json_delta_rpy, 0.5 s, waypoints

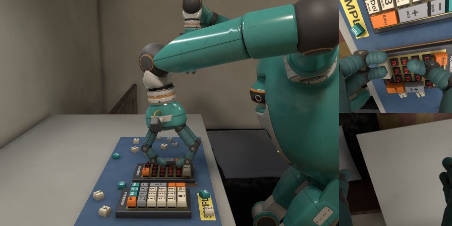R 392 -133 221, 0 0 -100, 0 100 0, 126, tips 0 -75 146, 12 74 147, -12 74 147. L 404 435 64, -15 0 -99, 97 -18 -15, 25, tips 0 24 132, 12 -18 131, -12 -18 131. Camera 337 1071 349, 11 -96 -25, -99 -12 -1

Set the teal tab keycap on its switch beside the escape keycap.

{"right": {"position": {"x": -0.1, "y": 0.3, "z": -0.3}, "rotation": {"roll": -0.1, "pitch": 0.0, "yaw": 0.0}}, "left": {"position": {"x": -67.9, "y": 42.1, "z": -25.6}, "rotation": {"roll": -0.3, "pitch": -8.0, "yaw": -41.3}, "grip": 0.17, "thumb": {"thumb_x": 0.0, "thumb_y": -3.4, "thumb_z": -1.8}, "index": {"index_x": 0.0, "index_y": -0.7, "index_z": -0.1}, "middle": {"middle_x": 0.0, "middle_y": -0.1, "middle_z": -0.1}}}
